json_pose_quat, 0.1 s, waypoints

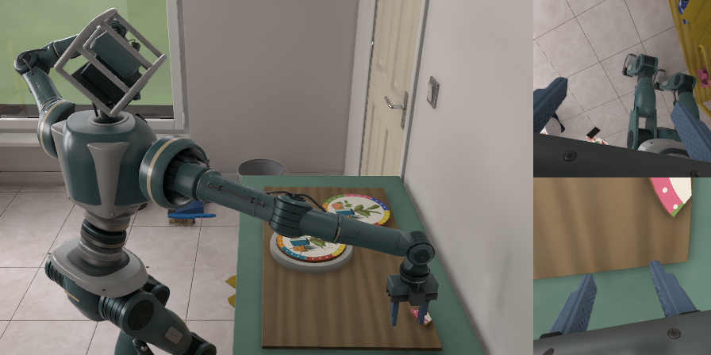R 247 -781 82, -1 -1 -100, 68 -73 0, 57. L 329 301 399, 0 -1 -100, 0 -100 1, 110. Base. Camera -824 -1149 1033, 71 53 -47, 61 -80 1
{"right": {"position": [0.247, -0.781, 0.082], "rotation": [0.002, 0.931, 0.364, -0.004], "gripper": 0.057}, "left": {"position": [0.329, 0.301, 0.399], "rotation": [0.005, 1.000, 0.000, 0.002], "gripper": 0.110}, "base": [0.000, 0.000, 0.000]}

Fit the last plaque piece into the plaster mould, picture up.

{"right": {"position": [0.247, -0.780, 0.082]}, "left": {"position": [0.329, 0.300, 0.398], "rotation": [0.000, 1.000, 0.000, 0.001]}, "base": [-0.051, -0.055, 0.165]}
